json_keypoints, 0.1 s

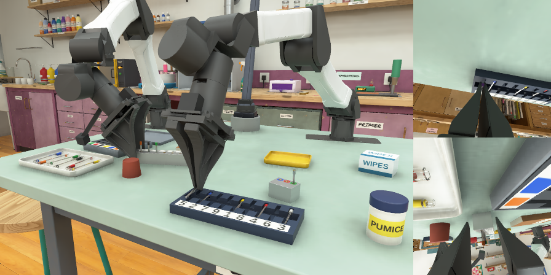R 439 -160 21, -10 69 -72, -99 -15 -1, 45. L 581 45 28, 50 -8 -86, 16 99 0, 3. Camera 997 200 205, -92 -32 -23, -32 95 -1
{"right": {"points": [451.1, -242.6, 107.1, 471.1, -154.7, 21.5, 407.1, -164.4, 21.1]}, "left": {"points": [520.9, 54.8, 131.8, 582.6, 56.5, 28.2, 578.8, 33.4, 28.2]}}

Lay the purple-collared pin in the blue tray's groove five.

{"right": {"points": [451.1, -242.4, 107.1, 471.1, -154.6, 21.5, 407.1, -164.2, 21.1]}, "left": {"points": [522.5, 54.7, 133.4, 581.7, 55.2, 28.5, 578.4, 35.4, 28.5]}}
